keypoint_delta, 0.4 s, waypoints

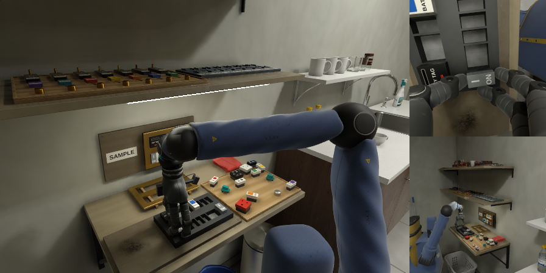R -80 546 601, 2 100 -6, 45 -7 -89, 28, tips 0 -27 175, 15 36 179, -15 10 172. Base. Camera 602, 1 38 93, 100 -2 0

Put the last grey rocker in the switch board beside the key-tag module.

R501483499488503525515498473t500485502i500501499m500530505 B500501500
